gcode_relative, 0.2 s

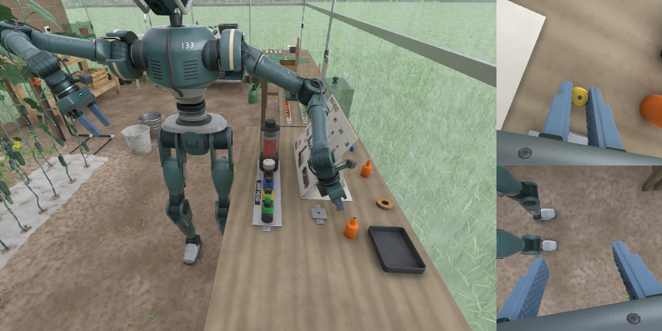R 381 -173 303, -6 43 -90, 99 16 1, 66. L 405 604 40, -5 42 -90, 99 16 1, 16. Base. Camera 1075 345 648, -82 -7 -56, -7 100 -1

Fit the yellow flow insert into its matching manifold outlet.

T2 G91 G1 X14.8 Y-14.9 Z21.0 A0.2 B0.1 C-8.6 S7.7
